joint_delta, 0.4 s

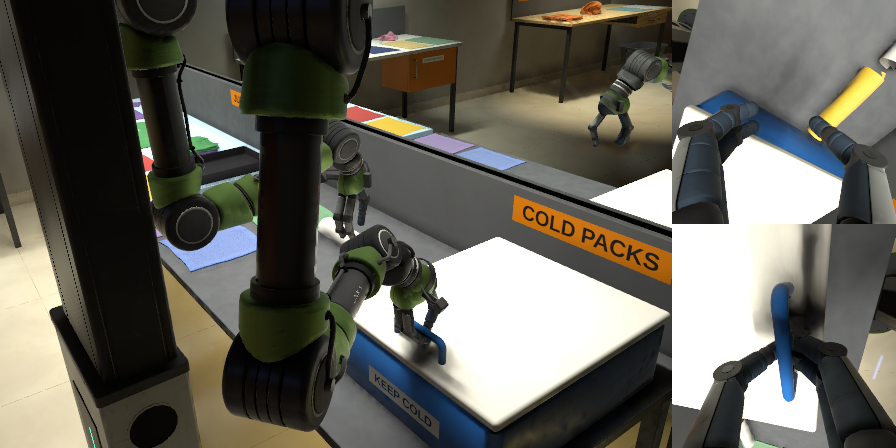R joints -36 -24 116 -36 -52 -132, 379 -90 991, 21 0 -98, -98 0 -21, 0, tips 0 -4 143, 12 0 145, -12 -1 145. L joints -1 -6 114 -19 -73 -152, 482 251 1053, 0 0 -100, 88 47 0, 55, tips 0 37 145, 12 -36 146, -12 -35 146. Torso joints 838. Base. Camera -255 -760 1644, 51 75 -42, 82 -58 -4

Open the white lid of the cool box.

R500491540511480483500t500519488i500486492m500484491 L500498502500500500501t500500500i500500500m500500500 B500500500
